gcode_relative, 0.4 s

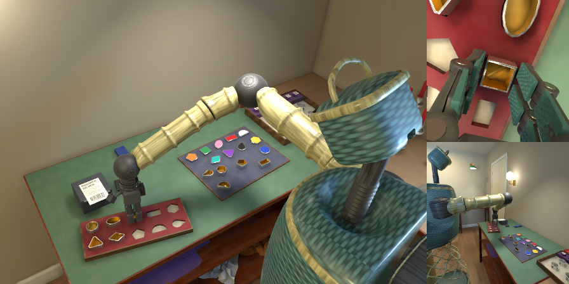R 711 160 49, -1 0 -100, 93 -36 0, 42. Camera -117 576 1156, 55 -53 -65, -67 -75 4

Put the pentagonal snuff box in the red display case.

G91 G1 X-6.0 Y-63.1 Z25.9 A-0.1 B-0.1 C1.4 S46.6
